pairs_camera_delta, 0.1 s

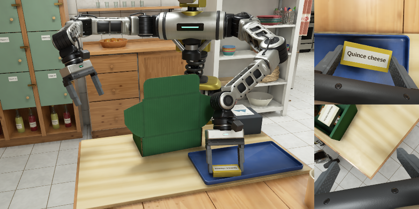R -236 -27 953, 38 91 15, -46 33 -82, 110. L 211 198 842, 3 100 -6, -100 3 -1, 84. Base. Camera 1302, -3 -93 -36

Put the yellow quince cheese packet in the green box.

R: position x=+0 y=+0 z=+0 | L: position x=+0 y=-11 z=-4 grip=-10 | base forward=+0 left=+0 turn_left=+0.0
